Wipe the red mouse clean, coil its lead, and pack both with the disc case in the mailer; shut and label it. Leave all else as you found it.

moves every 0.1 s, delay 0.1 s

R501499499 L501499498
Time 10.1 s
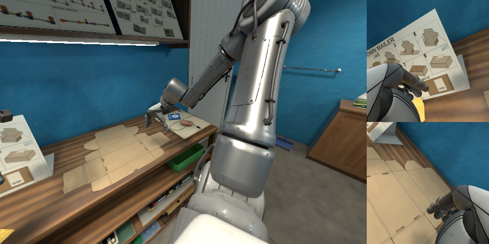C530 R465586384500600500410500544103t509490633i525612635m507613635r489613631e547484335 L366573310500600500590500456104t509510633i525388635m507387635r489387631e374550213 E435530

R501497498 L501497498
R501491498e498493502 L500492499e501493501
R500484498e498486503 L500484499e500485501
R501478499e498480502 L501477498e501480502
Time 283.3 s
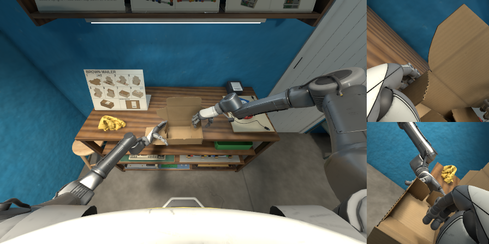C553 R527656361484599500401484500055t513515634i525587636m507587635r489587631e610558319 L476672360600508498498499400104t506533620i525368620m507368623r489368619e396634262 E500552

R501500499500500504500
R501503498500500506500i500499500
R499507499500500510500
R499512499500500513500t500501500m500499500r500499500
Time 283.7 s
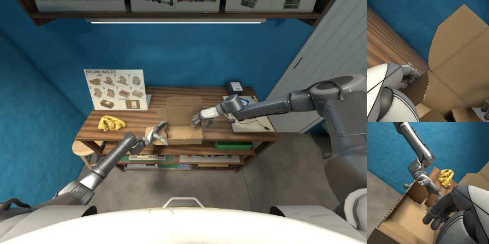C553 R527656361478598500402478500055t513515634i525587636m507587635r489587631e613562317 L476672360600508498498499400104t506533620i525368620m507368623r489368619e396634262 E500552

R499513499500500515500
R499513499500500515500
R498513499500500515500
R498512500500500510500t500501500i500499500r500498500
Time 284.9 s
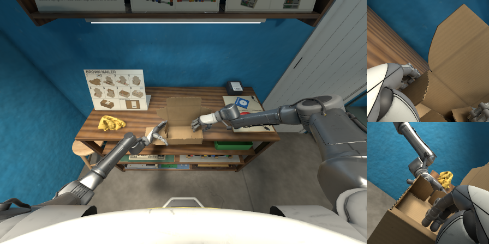C553 R525668361472596500404472500044t514521634i525582636m506583635r489583631e610575315 L476672360600508498499499400104t506533620i525368620m506368623r488368619e396634262 E500552

R500503499500500489500t500499500m500495500r500495500 Lt501496502
R501503499501500490500t500503500i500497500m500499500r500495500 Lt501496503
R501503500501500491500t500507499i500495499 Lt501496503
R501502500500500492500t500508499i500495499m500499499 Lt501496503
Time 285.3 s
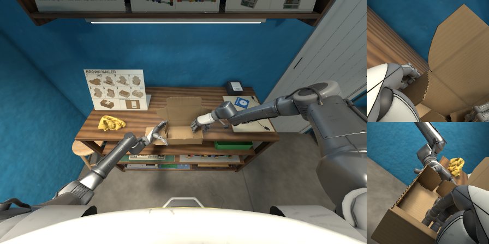C553 R526670361488599500401488500041t514521634i525580636m506578635r489576631e605567321 L476672360600508498499499400104t506534619i525368620m506368623r488368619e396634262 E500552

Rt500506499i500496499 Lt501496502
Rt500504500i500497500m500498500 Lt501496502
Rt500502500i500497500m500498500r500499500 Lt501496503
Rt499502500i500497500m500498500 Lt501496503
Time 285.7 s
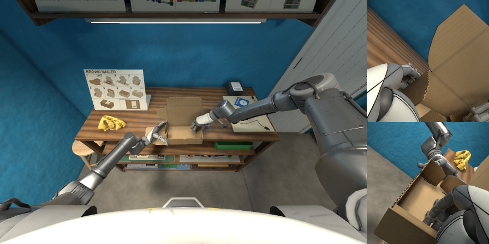C553 R526670361496600500400496500031t515528633i525575635m506577634r489574631e602563323 L477672360600508498498499400104t506534619i525367620m506368623r488368619e396634262 E500552

Rt500502500i500496500m500498500 Lt501496503
R500500499500500498500t500502500m500498500r500499500 Lt501496503
R501501499500500495500t500503499i500496499m500497500 Lt501496503
R501501499500499493500t500505499i499495499m500497500r500499500 Lt501496503
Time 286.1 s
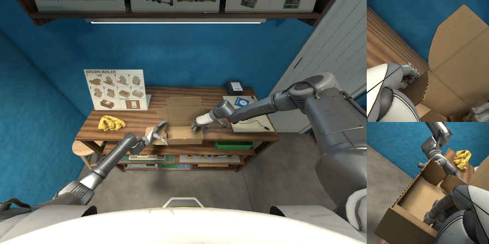C553 R526671361497600500400497500027t515530633i525573635m506574635r489573631e601563324 L476672360600508498498499400104t506533619i525367620m506368623r488368619e396634262 E500552

R501501500500499493500t500505499m500497500r500499500 Lt501496502
R500503501t499502500i500497500m500499500 Lt501496502
R500505503500500501500t499497501i500501500m500501500r500501500 Lt501496502
R500506504500500503500t499494502i501505501m500503501r500503500 Lt501496503
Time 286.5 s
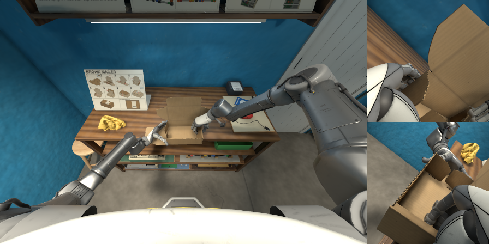C553 R527672361505600500400505499020t516533633i524570635m506571635r489572631e597559327 L477672360600508498498499400104t506533619i525367620m506368623r488368619e396634262 E500552

R500507504500500504500i500504501r500502500 Lt501496503
R498506503t499494501i500505501m500504501r500503500 Lt501496503
R498506501m500503500 Lt501496503
R497504500t500498500i500502500 Lt501496503
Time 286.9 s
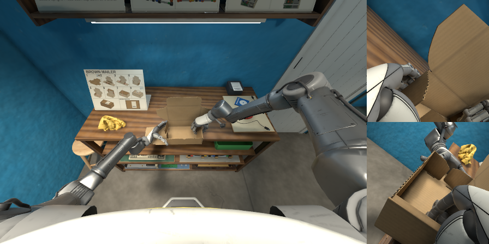C553 R526675363500600499400500499031t515527634i525575636m506575636r489575631e597564325 L476672360600508498498499400104t506533619i525367620m506368623r488368619e396634262 E500552

R498504499 Lt501496503
R499504499 Lt501496502m500502500
R499505500t500502500i500497500m500499500r500499500 Lt501496502
R500503500t501506500i500493500m500495500r500495500
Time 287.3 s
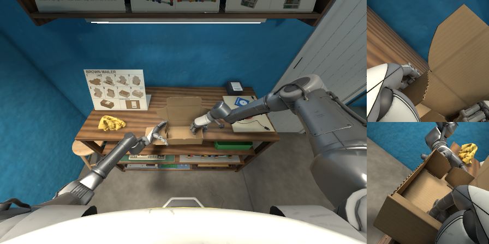C553 R525676363500600500400500499035t514526634i525577636m506577636r489576631e596566326 L476672360600508498498499400104t506533620i525367620m506368623r488368619e396634262 E500552

R502501499i500498500 Lt501496503
R503500499t500501500m500495500r500495500 Lt501496503i500501501
R503500499r500495500 Lt501496503
R503500499t501513497i499490498m500496499r500494500
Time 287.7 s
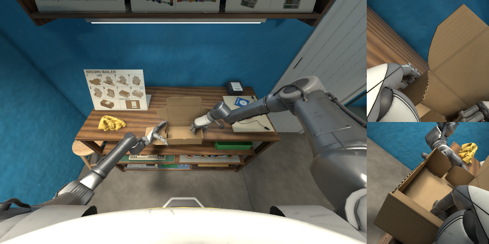C553 R526677363500600500400500499029t515528635i525574636m506574636r489572632e597567325 L477672360600508498498499400104t506533619i525367620m507368623r488367619e396634262 E500552

R503500499t503528491i498481495m500493497r500496499
R503500500t505540482i498475491m500489495r500493498
R501499499t504535483r500494498 Li500501500
R499497498t503532484i499488495m500493498
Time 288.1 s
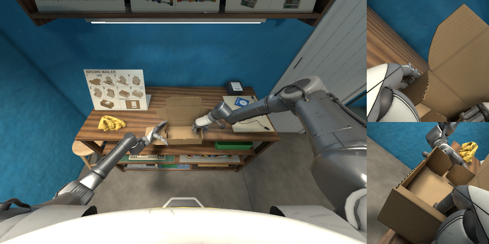C553 R527678363500600500400500499006t517539632i524560632m506566633r489566631e597567325 L476672360600508498498499400104t506533619i525368621m507368623r488367619e396634262 E500552

R498497498t502530486i498486495r500497499 Lt501496503
R498498499t502530486i497484494
Rt502531485i497483493m499494498 Lt501496503m499502501
R498499499t503532484i497481492m499493498 Lt501496502
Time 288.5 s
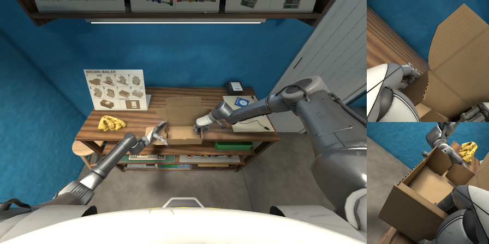C553 R528677363500600500400500499003t517542632i524561634m507562632r489563630e598567325 L476672360600508498498499400104t506533620i525368620m507368623r488367619e396634262 E500552

Rt502532484 Lt501496502
R498499499500500499500t502532484m500493497r500497499
R498500499501500497500t502532484i497482492m500493497 Lt501495503
R497501499501500495500t502532484 Lt501495503
R497502499500500495500t502532484 Lt501495503
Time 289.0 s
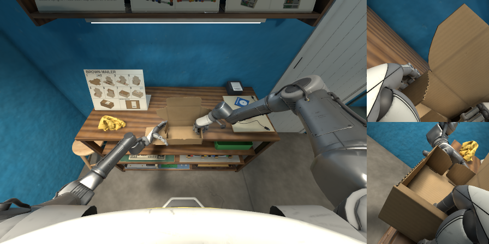C553 R528677363502600500400502499003t517541632i525561634m506562633r489562630e597566325 L476672360600508498498499400104t506534619i525368620m507368623r488368619e396634262 E500552

Rt502533484i497483493
Rt502533483
R499502499500500499500t502533483
Rt502534483
